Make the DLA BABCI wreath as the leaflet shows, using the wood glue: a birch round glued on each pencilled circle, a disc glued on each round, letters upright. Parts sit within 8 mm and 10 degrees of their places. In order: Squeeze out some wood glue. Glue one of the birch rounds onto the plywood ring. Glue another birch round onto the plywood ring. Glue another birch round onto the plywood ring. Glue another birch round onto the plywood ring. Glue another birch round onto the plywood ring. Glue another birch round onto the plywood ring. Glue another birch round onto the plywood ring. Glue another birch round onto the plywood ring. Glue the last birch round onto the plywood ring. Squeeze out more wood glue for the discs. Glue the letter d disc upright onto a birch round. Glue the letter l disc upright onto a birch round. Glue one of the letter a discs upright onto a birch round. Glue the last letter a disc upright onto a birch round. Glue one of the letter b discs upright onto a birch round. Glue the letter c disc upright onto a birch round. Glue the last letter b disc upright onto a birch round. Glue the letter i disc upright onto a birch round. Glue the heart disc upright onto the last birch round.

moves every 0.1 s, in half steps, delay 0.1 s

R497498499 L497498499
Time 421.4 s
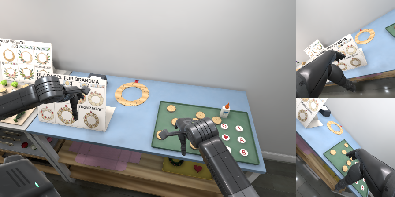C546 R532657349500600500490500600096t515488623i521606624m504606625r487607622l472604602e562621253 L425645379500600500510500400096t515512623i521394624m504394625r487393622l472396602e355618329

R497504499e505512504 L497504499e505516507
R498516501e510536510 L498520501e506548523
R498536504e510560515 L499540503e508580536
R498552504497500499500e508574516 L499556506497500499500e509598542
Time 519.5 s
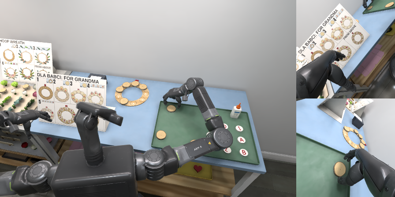C546 R534709443500600500409500541064t515508625i524586626m506586625r490540566l479539559e581687368 L366684379503600503450504413096t515512623i521394624m504394625r487393622l472396602e315681305

hold
hold
R499510498
R497522499
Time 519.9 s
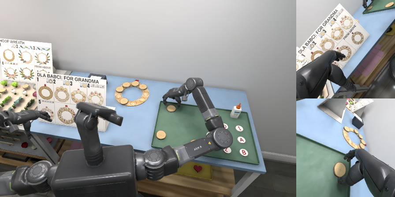C546 R534709443500600500409500541064t515508625i524586626m506586625r490540566l479539559e581687368 L366684379503600503450504413096t515512623i521394624m504394625r487393622l472396602e315681305

R499530498
R499526498
R499522498500500500500
R499514498t500503500i500498500m500497500
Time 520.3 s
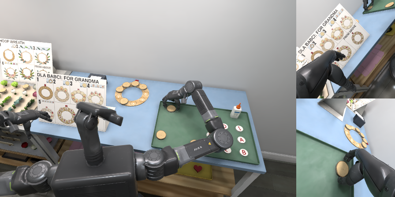C546 R533715443500600500409500541064t515508625i524586626m506586625r490540566l479539559e582688367 L366684379503600503450504413096t515512623i521394624m504394625r487393622l472396602e315681305

Rt500505500i500495500m500495500
R501502497m500495500
Rt500504500i500495500m500495500
Rt500504500i500495500m500495500
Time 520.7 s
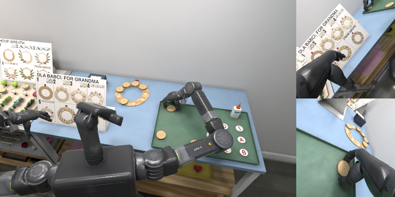C546 R533716443500600500409500541054t515512625i524581626m506581625r490540566l479539559e582688367 L366684379503600503450504413096t515512623i521394624m504394625r487393622l472396602e315681305

Rt500504500i500495500m500495500
Rt500499500i500498500m501500500
Rt500504500m500499500
Rt501509499i499497499m500497499r500500498l500501498
Rt501513499i499495500m500495499r500500497l501500497
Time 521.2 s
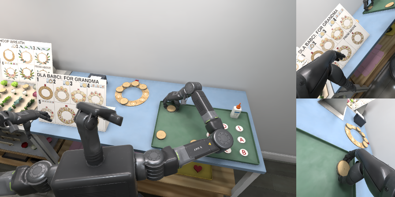C546 R533716443500600500409500541052t515512625i524579626m506579625r490540566l479539559e582688366 L366684379503600503450504413096t515512623i521394624m504394625r487393622l472396602e315681305

Rl501500497
Rt501512499i499493500m500493499r500500497l501500498
Ri500493499r500500497l500500498
Rr500500497l500500498
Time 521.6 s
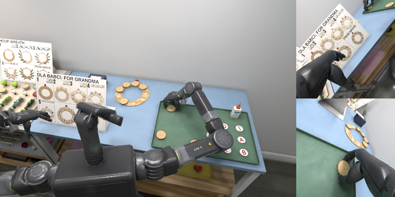C546 R533716443500600500409500541050t515514625i524579626m506579625r491540562l479539556e582688366 L366684379503600503450504413096t515512623i521394624m504394625r487393622l472396602e315681305

hold
Ri499494499r500500497l500501498
R499488498
R499472498
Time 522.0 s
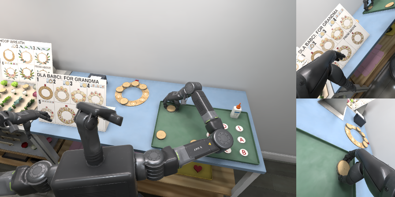C546 R533716443500600500409500541050t515514625i524578625m506578625r491540559l479540553e582688366 L366684379503600503450504413096t515512623i521394624m504394625r487393622l472396602e315681305

R489454502500498500500t500512498r499501498l500501498e493488519
R468440509500496500500
R432444519500490500500
R394466534500484500500r500502499l500501499
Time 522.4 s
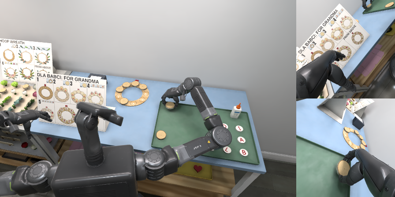C546 R530707444500600500408500540050t515513624i524578625m506578625r490541557l478541551e581687370 L366684379503600503450504413096t515512623i521394624m504394625r487393622l472396602e315681305

R366488542500478500500
R355496547500478500500e426500604
R350498547500478500500e415496601
R352496546502478499500e404492596
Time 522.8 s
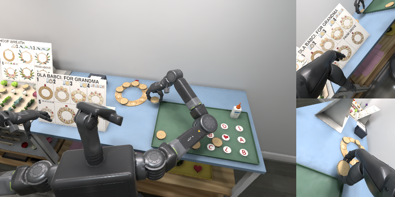C546 R504705453500600499404500527050t515513624i524578625m506578625r490542556l478542551e569687388 L366684379502600503450504413096t515512623i521394624m504394625r487393622l472396602e315681305

R352498546503478501500e392494592
R355500547503480501500e384492583
R356504546501482502500e380490571
R362508544500488500500
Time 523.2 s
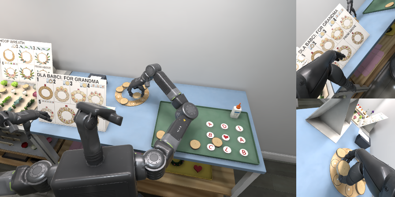C546 R471706463500600499401500511050t515513624i524578625m506578625r490542556l478542551e542685409 L366684379503600503450504413096t515512623i521394624m504394625r487393622l472396602e315681305

R378510539501494502500
R397512532503496501500
R428510524
R451508517
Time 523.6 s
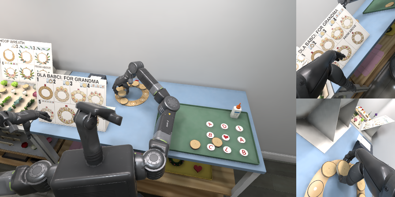C546 R452708469500600499400501507050t515513624i524578625m506578625r490542556l478542551e526684415 L366685379503600503450504413096t515512623i521394624m504394625r487393622l472396602e315681305

R473504510
hold
R500498500
hold
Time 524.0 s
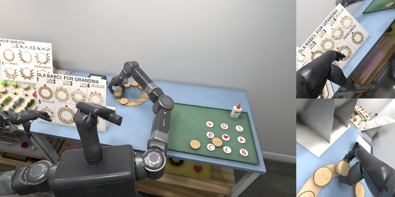C546 R446709471500600500400500508050t515513624i524578625m506578625r490542556l478542551e519684416 L366684379503600503450504413096t515512623i521394624m504394625r487393622l472396602e315681305

hold
hold
hold
R503498498
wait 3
R502508496
R502518496t502513499r500501500
R502526496
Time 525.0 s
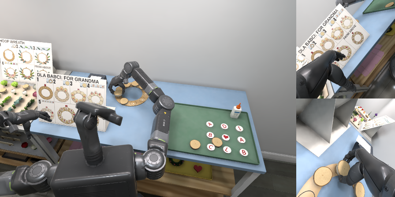C546 R446709471500600500400500508050t515513624i524578625m506578625r490542556l478542551e519684416 L366684379503600503450504413096t515512623i521394624m504394625r487393622l472396602e315681305

R503526498
R503522498
R502516499t500509499i500496500m500495499
R502508499t500503500i500498500m500498500
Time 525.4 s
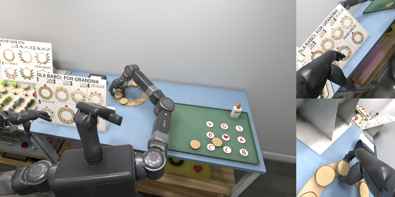C546 R447715470500600500400500508050t516513624i524578625m506578625r490543556l478542551e520687416 L366684379503600503450504413096t515512623i521394624m504394625r487393622l472396602e315681305

Rt500499500i500501500m500501500
Rt500499500i500501500m500501500
Rt500498500i500502500m500502500
Rt500498500i500503500m500503500
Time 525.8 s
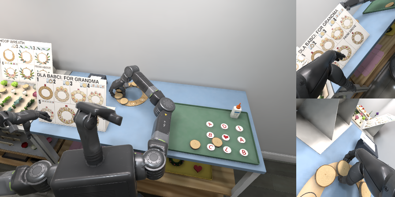C546 R447716470500600500400500508053t516511624i524580626m506580626r490543556l478542551e520688416 L366684379503600503450504413096t515512623i521394624m504394625r487393622l472396602e315681305

Rt500498500
Rt500499500m500502500r500499502l500499501
Rr500499504l501498505
Rt499501500m500501500r500497505l500498504
Rr500498506l500500504
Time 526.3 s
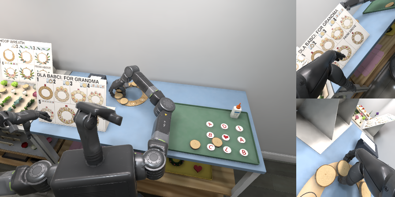C546 R447716470500600500400500508058t516510624i524582626m507582626r490542558l478541552e520688416 L366684379503600503450504413096t515512623i521394624m504394625r487393622l472396602e315681305

Ri499501500r500500504l500499504
Rr500501503l501499504
Rr500500502
R502488499e498488501
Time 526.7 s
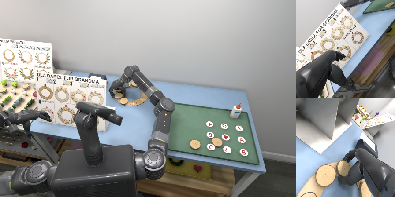C546 R447716470500600500400500508058t515511624i524583626m507583625r490541564l478539558e520688416 L366684379503600503450504413096t515512623i521394624m504394625r487393622l472396602e315681305

R502474499r500499501l500500501
R509454492t500496500i500504500m500504500
R522438479500502500500
R550442459500504500500t500497500
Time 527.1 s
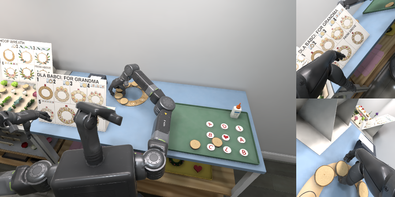C546 R447711470500600500400500508062t515509624i523585626m507585626r490540566l479539559e522684416 L366684379503600503450504413096t515512623i521394624m504394625r487393622l472396602e315681305

R581462434500506500500
R607488415498508501500e631514453
R619498404498510501500e639516436
R622500401498510501500e633514423
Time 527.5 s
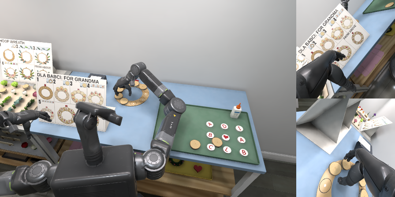C546 R460704460500600501401500511065t515507624i523587626m507587625r490540566l479539560e538685411 L366684379503600503450504413096t515512623i521394624m504394625r487393622l472396602e315681305

R619498401500508500500e623512410
R619500401497508499500
R619498401497508499500
R621498402497510499500
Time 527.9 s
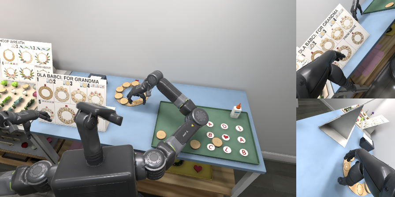C546 R487704439500600501402500518065t515507624i523587626m507587625r490540566l479539560e568687389 L366684379503600503450504413096t515512623i521394624m504394625r487393622l472396602e315681305

R619498404498510501500
R619500401498510501500
R619500401499508498500
R619498401499508498500
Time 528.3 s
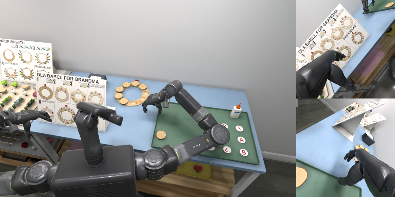C546 R510705421499600501403499525065t515507624i523587626m507587625r490540566l479539560e584685361 L366684379503600503450504413096t515512623i521394624m504394625r487393622l472396602e315681305

R621498402497508499500e529466325
R621498402498508501500e510472325
R619502404498508501500
R614506407500506500500
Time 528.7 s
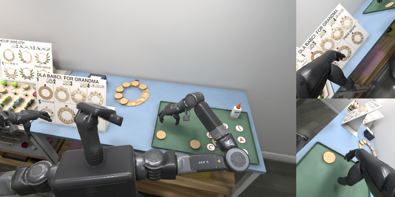C546 R530705404500600500405500530065t515507624i523587626m507587625r490540566l479539560e588680335 L366684379503600503450504413096t515512623i521394624m504394625r487393622l472396602e315681305

R609510410499504498500
R597512422
R581514434
R562512452
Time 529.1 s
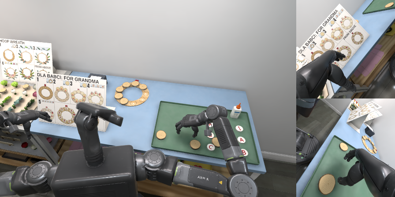C546 R553707386500600501406500533065t515507624i523587626m507587625r490540566l479539560e582678306 L366684379503600504450504413096t515512623i521394624m504394625r487393622l472396602e315681305

R542508466
R526504481
hold
hold
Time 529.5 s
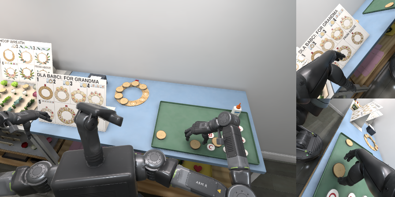C546 R561708380500600500406500533065t515507624i523587626m507587625r490540566l479539560e580678301 L366684379503600504450504413096t515512623i521394624m504394625r487393622l472396602e315681305

hold
hold
R500500500500502500500
R500506500
R500518500
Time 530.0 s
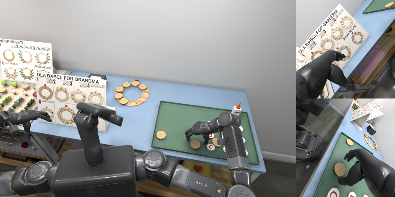C546 R561709380500600500406500534065t515507624i523587626m507587625r490540566l479539560e580678301 L366684379503600504450504413096t515512623i521394624m504394625r487393622l472396602e315681305

R500526500
R500530500
R500526500e499510498
R500520500
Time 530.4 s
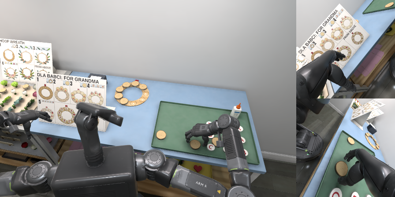C546 R561713380500600500406500534065t515507624i523587626m507587625r490540566l479539560e580678300 L366684379503600504450504413096t515512623i521394624m504394625r487393622l472396602e315681305

R500512500t500505500i500496500m500495500
hold
Rt500505500i500496500m500495500
Rt500504500i500496500m500495500
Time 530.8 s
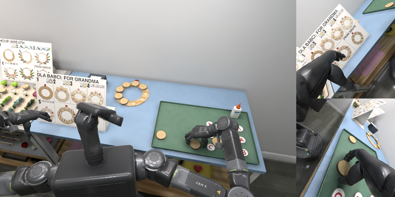C546 R561716379500600500406500534058t515510624i523584626m507583626r490540566l479539560e580680300 L366684379503600504450504413096t515512623i521394624m504394625r487393622l472396602e315681305

Rt500504500i500495500m500495500
Rt500499500i500495500m500498500
Ri500495500m500500499
Rt500503500i500499500m500498500
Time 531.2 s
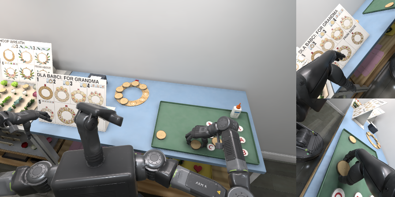C546 R561716380500600500406500534053t515512625i523579626m506580626r490540566l479539560e580680300 L366684379503600504450504413096t515512623i521394624m504394625r487393622l472396602e315681305

Rt501510499i500499499m500496499r500501499l500500498
Rt501514498i500497499m500494499r500500497l501500497
Rt501513499i500495500
Ri499493500m500493499r500500497l501501497
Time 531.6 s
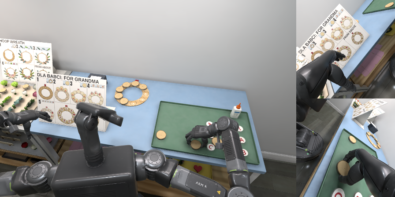C546 R562716379500600500406500534051t515514624i524579625m506579625r490540564l479539558e580680300 L366684379503600504450504413096t515512623i521394624m504394625r487393622l472396602e315681305

Rr500500497
Ri499494499l500500498
Rr500500497l500500498
hold
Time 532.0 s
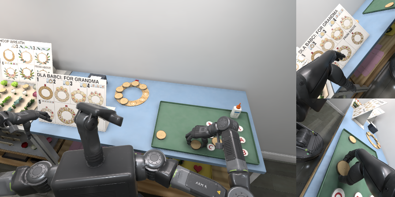C546 R562716379500600500406500534050t515513625i523578625m507578625r491540561l479539555e580680300 L366684379503600504450504413096t515512623i521394624m504394625r487393622l472396602e315681305

Rr500501497l500501498
R497500502
hold
R498500504r499501499l500501499
hold
